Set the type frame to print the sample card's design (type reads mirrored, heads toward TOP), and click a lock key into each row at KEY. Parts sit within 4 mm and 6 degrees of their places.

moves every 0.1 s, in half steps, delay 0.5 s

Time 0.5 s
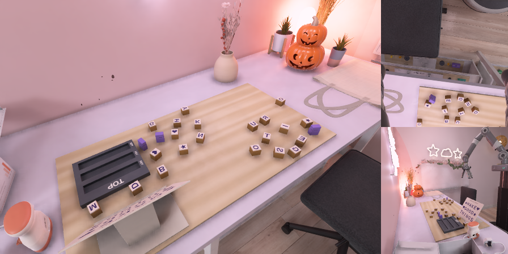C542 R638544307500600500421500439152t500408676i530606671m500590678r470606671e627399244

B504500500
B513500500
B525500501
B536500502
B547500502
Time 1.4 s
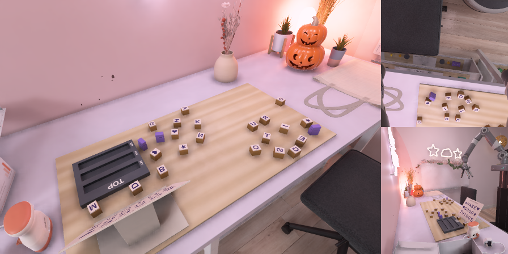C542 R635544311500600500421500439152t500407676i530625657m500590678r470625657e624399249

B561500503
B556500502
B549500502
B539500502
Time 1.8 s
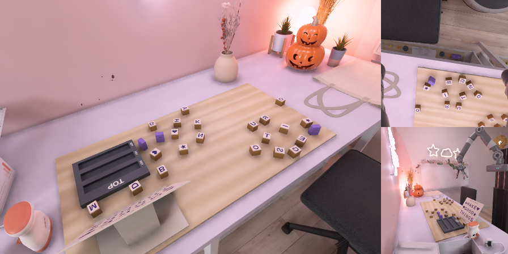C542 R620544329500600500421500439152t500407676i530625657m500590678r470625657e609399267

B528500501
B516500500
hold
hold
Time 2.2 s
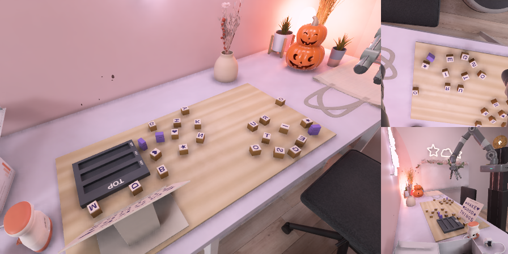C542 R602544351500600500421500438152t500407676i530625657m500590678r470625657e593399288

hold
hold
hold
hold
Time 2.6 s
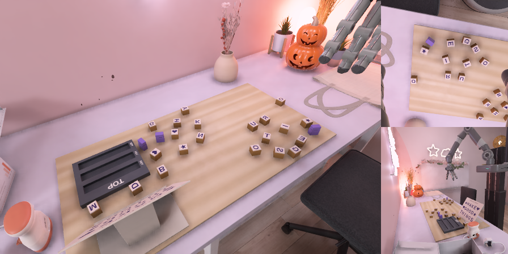C542 R594544361500600500422500438152t500407676i530625657m500590678r470625657e584399298

hold
R505508531499512502500t500507500m500493500
R510520565499524502500t500512500m500488500
R515528590497536503500t500511500m500489500
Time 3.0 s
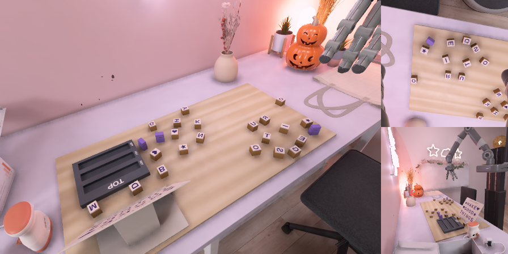C542 R594544361500600500422500438152t500407676i530625657m500590678r470625657e584399298

R515530595498544506500t500509499m500490499
R514524578499536504500t500507499m500489499
R509516556502522501500t500507500m500489500
R505506528503510500500t500507500m500488500
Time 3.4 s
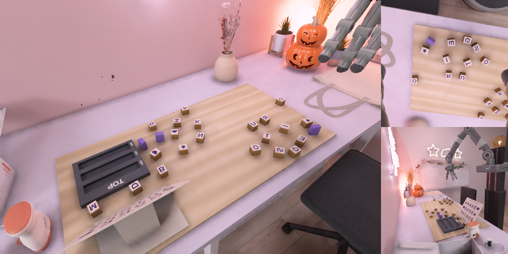C542 R594544363499600500419499441152t500409676i530625657m500588678r470625657e585400300

R502502507t500507500m500488500
Rt500508500m500488500
Rt500508499m500488500
Rt500509499m500488500
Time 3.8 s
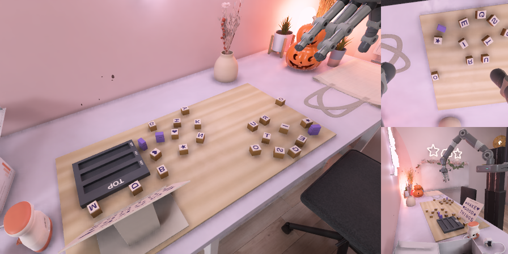C542 R597551382496600498406495466126t500423676i530625657m500572678r470625657e586412314

R499502502t500509500m500488500
R500510500t500509500m500488500e497510500
R500520500t500510500m500488500e497522500
R498532499t500510500m500488500e500534500
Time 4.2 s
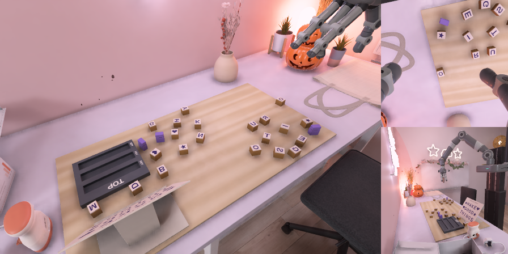C542 R598552385496600499405496470103t500431676i530625657m500557678r470625657e586415316

R500540500t500510500m500488500e502540501
R500550500t500512500m500495500e502546504
R500550500t500512500m500496500e502546504
R500544500t500512500e500542500
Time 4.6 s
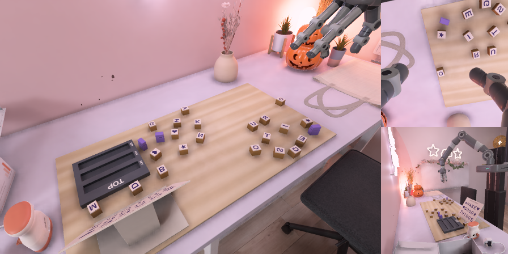C542 R598553386496600499405496470079t500440676i530625657m500543678r470625657e586415316

R500538500t500512500e498540499
R500538500t500504500m500499500e500540500
R500540500t500505498i500497502m500489497r500497502e502540501
R500540500t500512497i500493506m500479493r500493506e500540500
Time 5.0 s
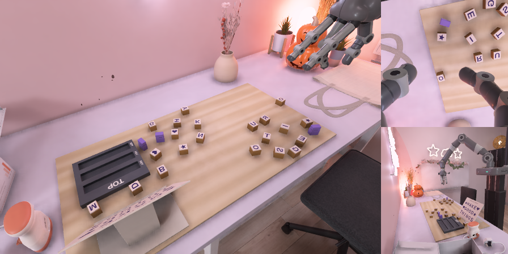C542 R598562386496600499405496470054t500452676i530625657m500529678r470625657e586424317

R500540500t500504500i500501499m500502500r500501499e500540500
R498536499t500502501m500510503e500538500
R500534500e500536497
R500540500t500500501e500540500
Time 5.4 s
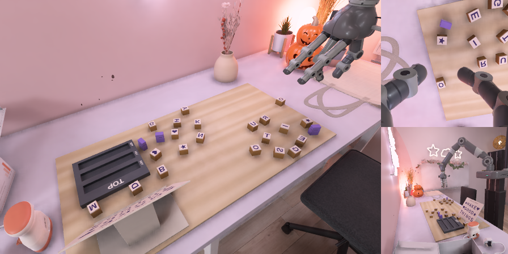C542 R598571386496600499405496470040t500465676i530625657m500528678r470625657e586433317

R501542498e500542500
R500540500e500542500
R500540500e500542500
R500540500e500542500
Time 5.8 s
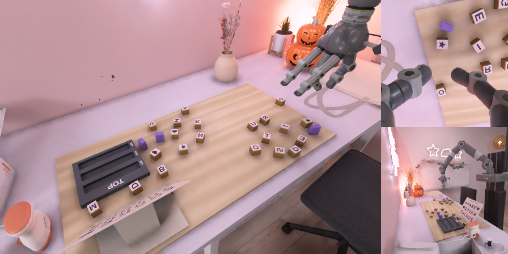C542 R598580386496600499405496470029t500470675i530623658m500522677r470623658e586442317

R500540500e500540500
R500534500e498538499
R500524500e498532496
R498512499e498518496
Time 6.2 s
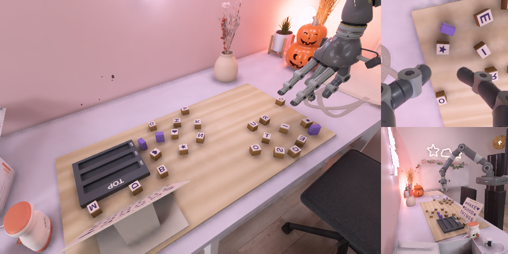C542 R598589386496600499405496470034t500470676i530624657m500527678r470624657e586451317

R498504499
R500502500
hold
hold
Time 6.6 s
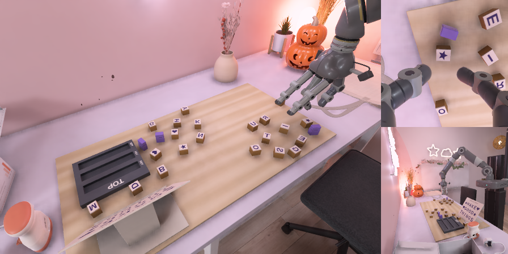C542 R598597386496600499405496470034t500470676i530624657m500527678r470624657e586460317

hold
R501516498
R501532498
R501538498499498502500
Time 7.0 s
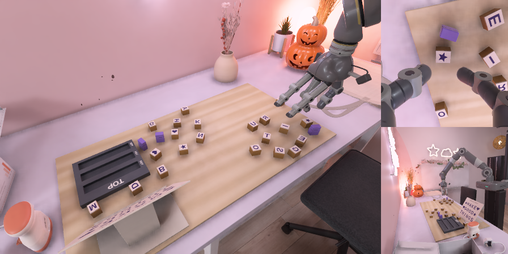C542 R598599386496600499405496470034t500470676i530624657m500527678r470624657e586462316

R500530500
R500516500
hold
hold
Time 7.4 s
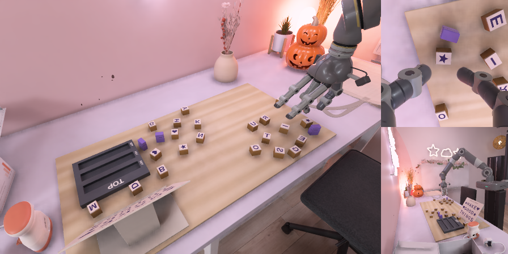C542 R598600386496600499405496470034t500470676i530624657m500527678r470624657e586463316

hold
R498514499
R498528499501500498500
R498534499
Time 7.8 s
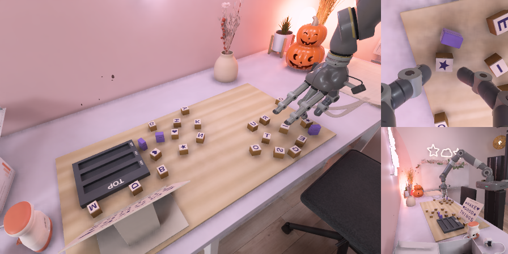C542 R598606386495600498405495469034t500470676i530624657m500527678r470624657e588466319

R500528500
R500520500
R500512500
hold
hold
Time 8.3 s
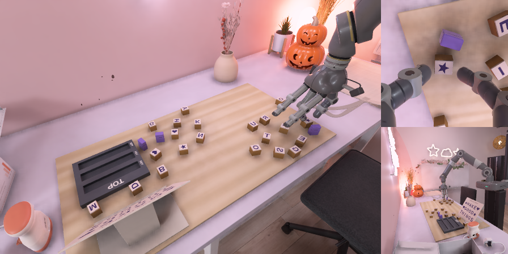C542 R598609385496600499405495469034t500470676i530624657m500527678r470624657e588468321

Rt500505500m500496500
Rm500495500
Rt500505500m500495500
Rt500505500m500495500
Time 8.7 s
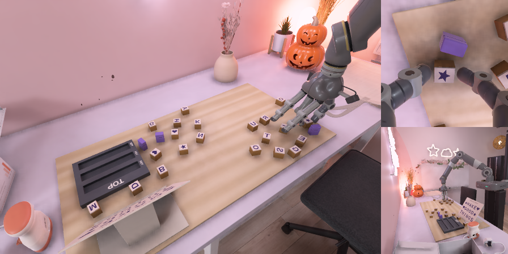C542 R598614385496600499405496469034t500470676i530624657m500527678r470624657e588470322

Rt500502499m500498499
Rt500503499i500495504m500494498r500495504
Ri500493506r500493506
Rt500504499i500492506m500493498r500492506
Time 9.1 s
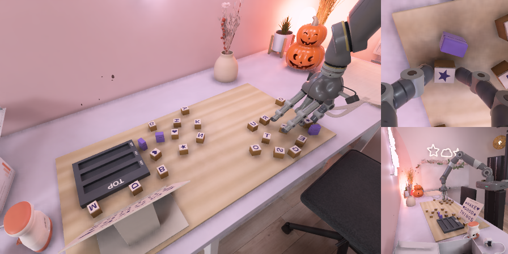C542 R598614385496600499405496469027t500474676i530624657m500524678r470624657e588470322

Ri500493506r500493506
Ri500493505r500493505
Ri500493505r500493505
R500496500
R500470500i500496503r500496503
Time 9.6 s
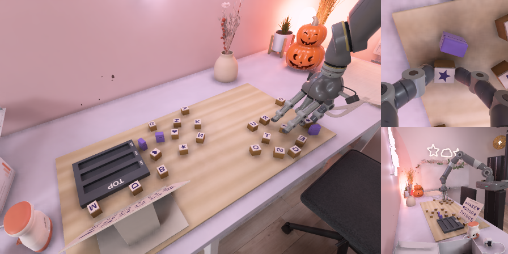C542 R598614385496600499405496469024t500475676i530619661m500523678r470619661e588470322

R497440497
R472424489500494500500
R442428481497488500500
R415450473497482500500
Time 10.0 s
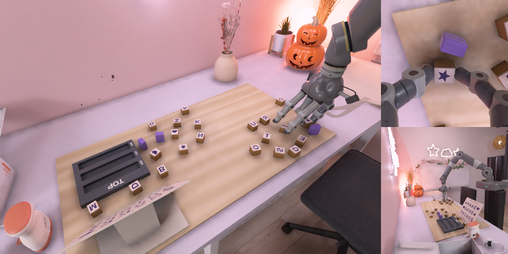C542 R598614385496600499405496469024t500475676i530612667m500522678r470612667e588470322

R396476467499478502500
R390492465499474502500
R390498465499472502500
R391500466499470502500
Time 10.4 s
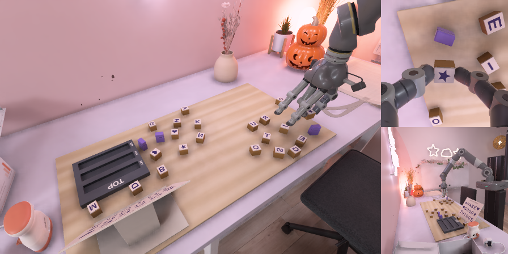C542 R594601384496600499406496466024t500475676i530608670m500522678r470608670e586463317

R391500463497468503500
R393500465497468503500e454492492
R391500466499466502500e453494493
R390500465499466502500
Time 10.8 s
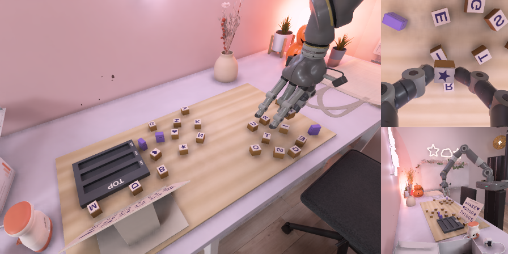C542 R571596377496600498414495450024t500475676i530608670m500522678r470608670e577455311

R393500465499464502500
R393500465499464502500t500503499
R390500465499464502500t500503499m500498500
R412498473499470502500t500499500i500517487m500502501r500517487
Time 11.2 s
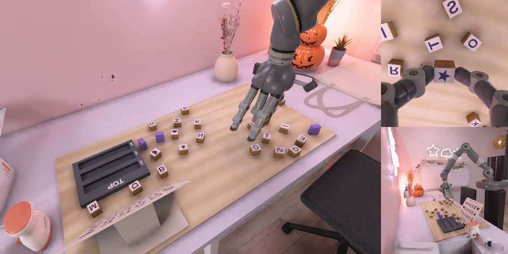C542 R548596368495600496428494431024t500475676i530608670m500522678r470608670e568453309

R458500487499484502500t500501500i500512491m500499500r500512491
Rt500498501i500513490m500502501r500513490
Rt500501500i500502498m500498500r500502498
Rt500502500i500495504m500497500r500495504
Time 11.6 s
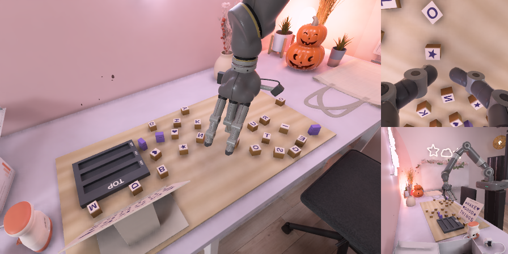C542 R524596360496600494450493414015t500479675i530608670m500516676r470608670e559453307

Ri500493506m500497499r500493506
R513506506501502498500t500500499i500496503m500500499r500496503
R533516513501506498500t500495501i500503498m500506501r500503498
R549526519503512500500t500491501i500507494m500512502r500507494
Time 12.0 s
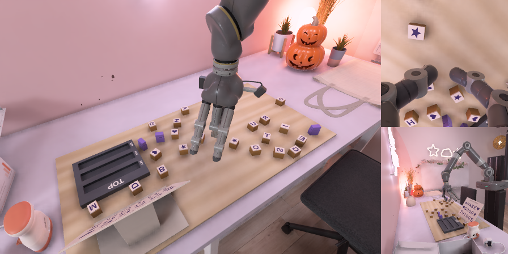C542 R516596358497600493460492409015t500479675i530622659m500517677r470622659e554454308

R560532526504516498500t500491501i500507494m500511502r500507494
R550534522503514497500
R528532514503508497500t500497500i500504496r500504496
R513522506
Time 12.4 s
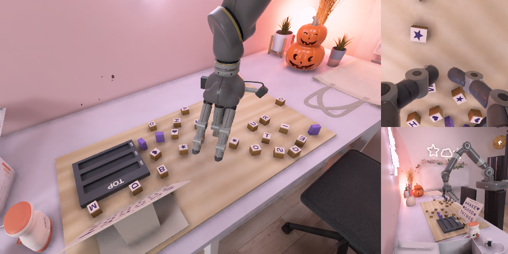C542 R517597358497600493458493409012t500480675i530616664m500515676r470616664e555454308

Ri500504496r500504496
Ri500503497r500503497
R500498500
R500500500
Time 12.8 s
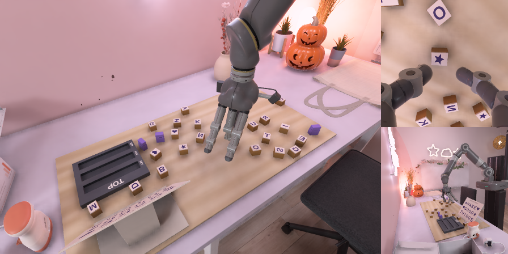C542 R528604363498600495450495414032t500471676i530622660m500526678r470622660e558457312

R500510500i500503497r500503497
R500524500500498503500
R500532500
R503530500500500500500i500503497r500503497
R500522500
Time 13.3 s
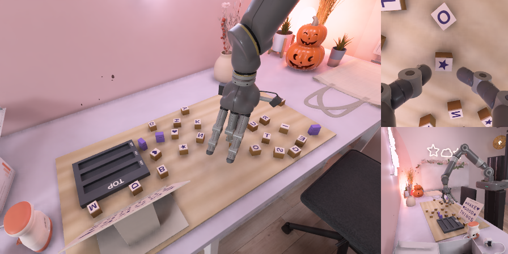C542 R529606364498600496449496414033t500471676i530621660m500527678r470621660e557458313

R498514499i500503497r500503497
R500506500i500506495r500503497
Rr500503497
R500500500t500501500m500498500r500507494
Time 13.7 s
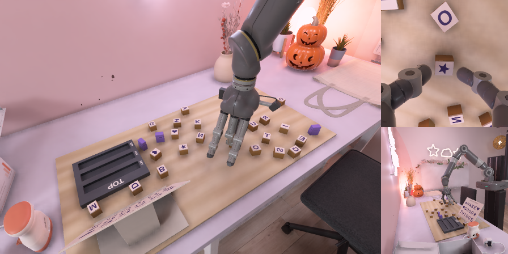C542 R529611364497600496450495414033t500471676i530620661m500527678r470620661e558461316

Rt500505500m500494500r500508493
hold
Rt500505500m500494500
Rt500501500m500498499
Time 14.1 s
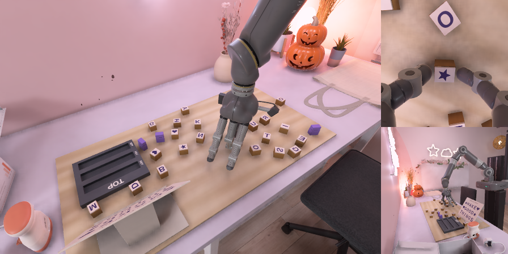C542 R529614364498600496450495414033t500471676i530619662m500527678r470618663e557463318

Rt500503499i500498502m500494498r500501499
Ri500495504r500498502
Rt500504499i500494505m500493498r500496503
Ri500494504r500496503
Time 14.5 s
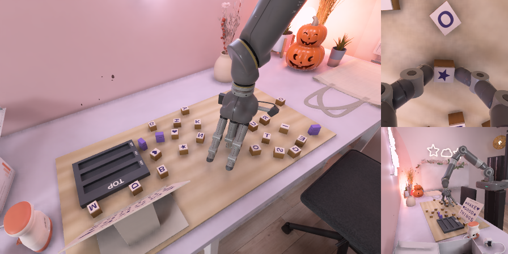C542 R529614364498600496450496414026t500474676i530624657m500523679r470621660e557463318

Ri500493505
Ri500492505r500495504
Ri500493505r500495504
R500476500
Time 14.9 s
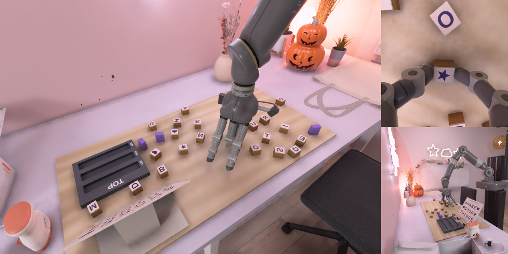C542 R529614364498600496450496414024t500474676i530621661m500522678r470620662e557463318

R500444500i500497502r500500499
R478426492500496500500
R448426481499488502500r500500499
R417446473497482500500r500495503
R399472467497476500500
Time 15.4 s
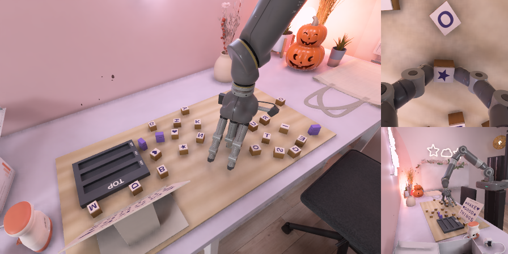C542 R529614364498600496450496414024t500474676i530611667m500522678r470614666e557463318

R388490464497470500500
R388498461497468500500
R388500461497466500500e445516499
R390502462497464500500e443522501
